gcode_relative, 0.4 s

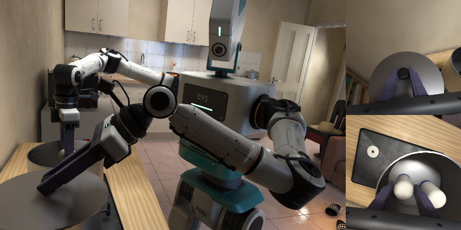R 541 -178 220, 0 0 -100, 15 99 0, 59. L 672 119 318, 67 -37 -64, -48 -88 0, 31. Base. Camera 798 592 585, -64 -73 -25, -76 64 10

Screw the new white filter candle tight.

T1 G91 G1 X0.0 Y0.0 Z0.0 A0.0 B0.1 C51.0 S59.0
T2 G91 G1 X0.0 Y0.0 Z0.0 A0.0 B0.0 C0.0 S0.5
